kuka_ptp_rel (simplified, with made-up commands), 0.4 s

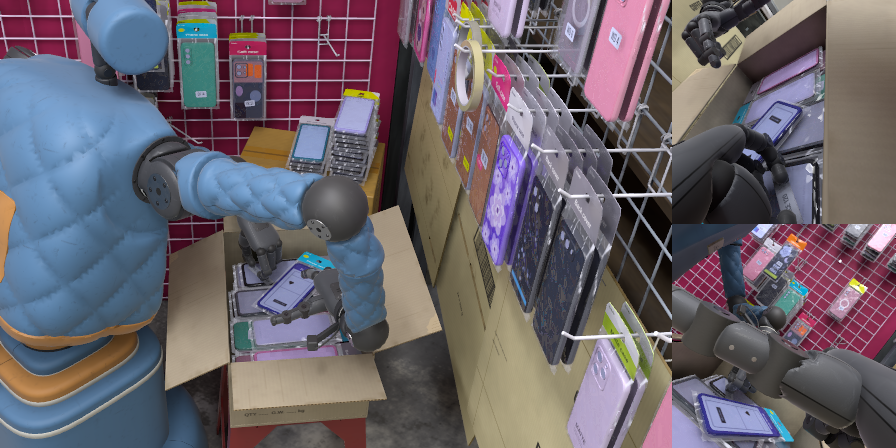R joints 11 113 -62 113 33 63 14, 348 -391 646, 26 51 -82, 37 73 58, 43, tips 125 10 37, 28 100 125, 6 41 65, -13 37 60. L joints 65 2 -79 98 51 -63 -10, 392 -174 556, -1 -4 -100, 11 99 -4, 13, tips 18 -26 108, 26 -67 109, 6 -44 74, -13 -40 67. Torso joints 94. Camera -500 -1155 1684, 61 52 -60, 68 -73 6

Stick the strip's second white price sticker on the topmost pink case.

R: PTP_REL {A1 -0.02, A2 -0.03, A3 0.05, A4 -0.06, A5 -0.02, A6 0.01, A7 0.07}
R: GRIP(43.3)
L: PTP_REL {A1 -0.30, A2 0.12, A3 -0.17, A4 -0.59, A5 -0.02, A6 0.57, A7 -0.57}
L: GRIP(14.4)
